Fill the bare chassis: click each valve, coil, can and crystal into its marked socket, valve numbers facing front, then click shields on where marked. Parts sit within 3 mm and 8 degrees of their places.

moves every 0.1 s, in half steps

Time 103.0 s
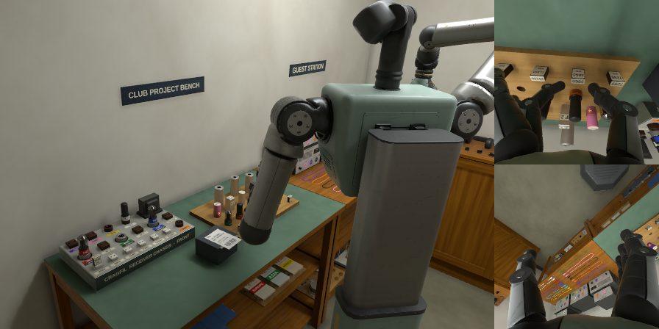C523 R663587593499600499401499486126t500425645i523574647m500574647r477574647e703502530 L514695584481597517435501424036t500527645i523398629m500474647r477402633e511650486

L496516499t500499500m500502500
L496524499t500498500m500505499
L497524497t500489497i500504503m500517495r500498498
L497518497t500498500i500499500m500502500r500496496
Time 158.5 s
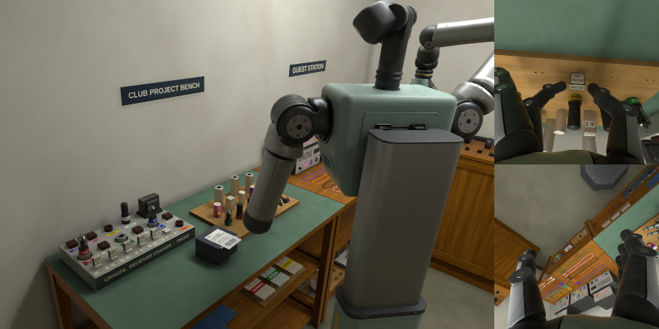C523 R663587593499600499401499486126t500425645i523574647m500574647r477574647e703502530 L525700598481597517435501424029t500525644i523401632m500479645r477398630e514650500

L499510499t500496501i500497497m500501501r500499499
Lt500496500i500496496m500507499r500500499
Lt500479492i500499499m500532485r500504504
Lt500466481i500502501m500548466r500506505
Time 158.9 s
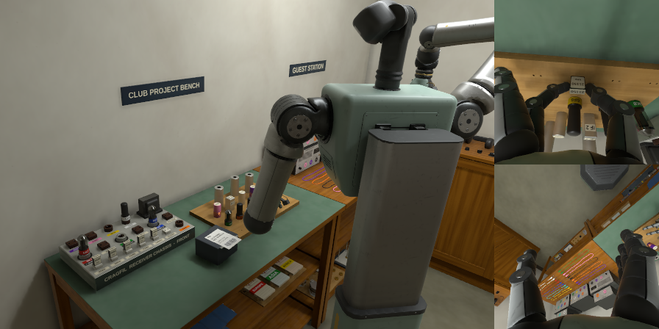C523 R663587593499600499401499486126t500425645i523574647m500574647r477574647e703502530 L525702598481597517435501424019t500521644i523402633m500484645r477399630e514650500

Lt500463478i500504503m500548462r500506505
Lt500463478i500505504m500549462r500508506
L500492497i500503502r500505504
L500482497i500502501r500502502
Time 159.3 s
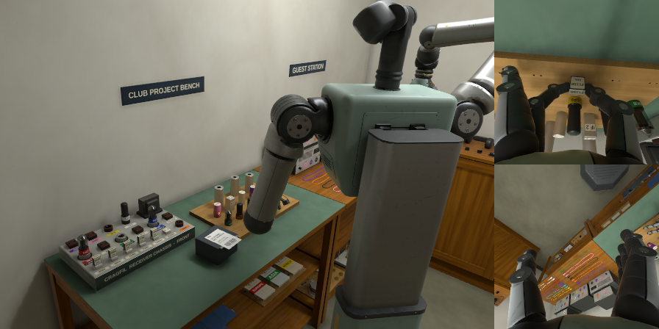C523 R663587593499600499401499486126t500425645i523574647m500574647r477574647e703502530 L525701598481597517435501424017t500519643i523409639m500485645r477410639e514650500

L499472499
L497464497i500503502
L490452493i500505503r500501500
L480442489r500502501
